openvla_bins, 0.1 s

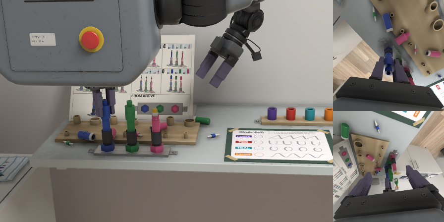R 121 -97 1543, -55 83 8, 32 30 -90, 94. L -176 -1 1517, 3 94 33, 84 -20 50, 27. Base. Camera 621, -4 -94 -33

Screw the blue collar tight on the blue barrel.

128 128 128 128 128 128 255 128 128 128 130 168 142 53 128 128 128
